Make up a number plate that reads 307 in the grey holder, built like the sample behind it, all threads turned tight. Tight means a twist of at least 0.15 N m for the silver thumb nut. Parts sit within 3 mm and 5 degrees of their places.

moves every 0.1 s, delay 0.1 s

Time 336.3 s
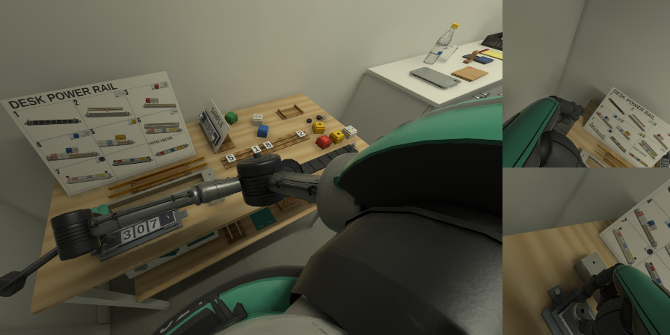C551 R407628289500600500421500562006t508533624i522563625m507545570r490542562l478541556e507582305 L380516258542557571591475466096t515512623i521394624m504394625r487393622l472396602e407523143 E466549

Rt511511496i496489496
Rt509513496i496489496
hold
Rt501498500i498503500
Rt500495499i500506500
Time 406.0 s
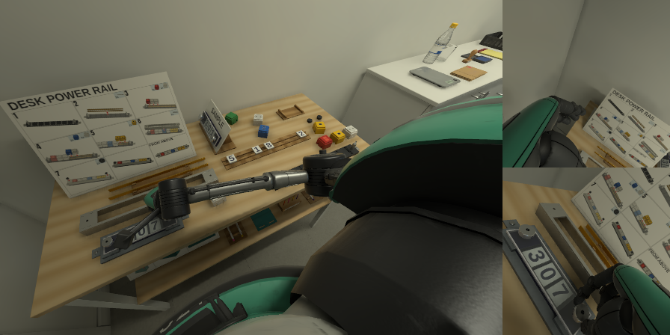C551 R442628305500600500421500561003t504534624i527559626m506545569r490541562l479541555e544588314 L380515258542557571591475466096t515512623i521394624m504394625r487393622l472396602e407523143 E466549

Rt512509497
Rt512510497i495490496
Rt511512496i496489496
Rt510513496i496488496
Rt504499500i497501500
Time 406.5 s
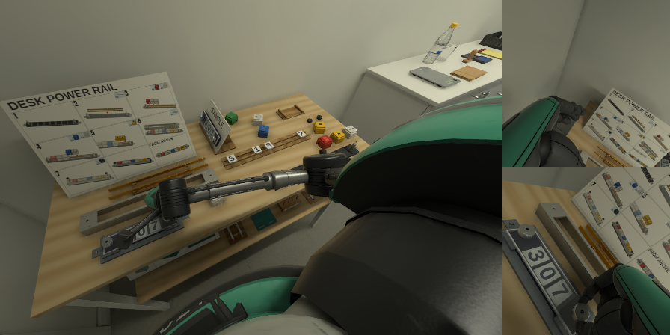C551 R442628305500600500421500561009t512529625i518562626m506545569r490541562l479541555e544588314 L380515258542557571591475466096t515512623i521394624m504394625r487393622l472396602e407523143 E466549

Rt502497500i499503500
Rt501496500i500505500
Rt498497499i502504499
Rt492499500i507501500
Rt487504500i512497500
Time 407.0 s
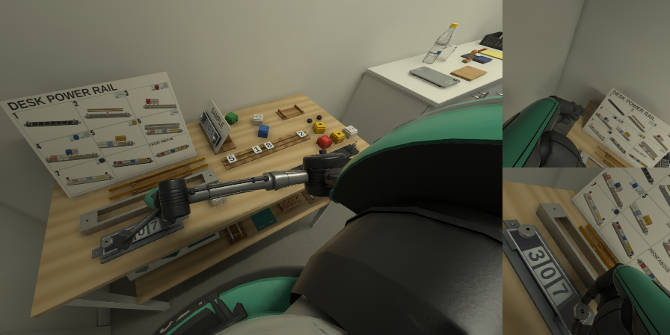C551 R442628305500600500421500561015t515525625i516567625m506545569r490541562l479541555e544588314 L380515258542557571591475466096t515512623i521394624m504394625r487393622l472396602e407523144 E466549

Rt486507500i513493500
Rt492508500i508492500
Rt500510500i500491499
Rt508512499i494488497
Rt511512498i493487496
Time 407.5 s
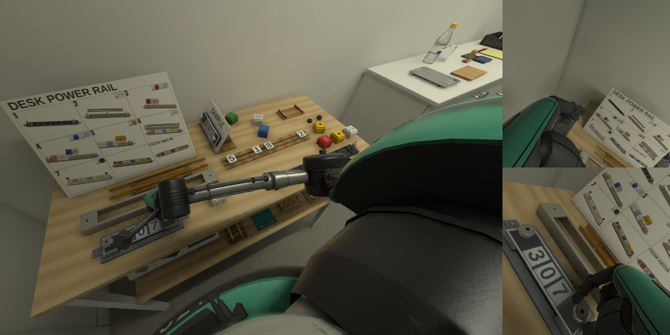C551 R442628305500600500421500561002t501535625i529558625m506545569r490541562l479541555e544588314 L380515258542557571591475466096t515512623i521394624m504394625r487393622l472396602e407523144 E466549

Rt511507499i495491497
Ri495491497
Rt511507498i494492496
Rt512508498i494491496
Rt512509497i494491495
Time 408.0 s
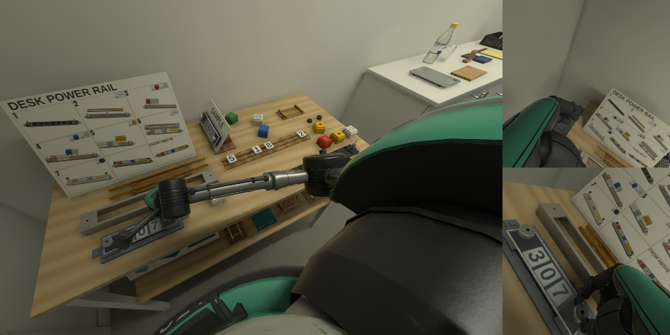C551 R442628305500600500421500561003t504534625i526559626m506545569r490541562l479541555e544588314 L380515258542557571591475466096t515512623i521394624m504394625r487393622l472396602e407523143 E466549

Rt512510497i494490496
Rt512511496i495489496
Ri496489496
Rt508513496
Rt502499500i498502500
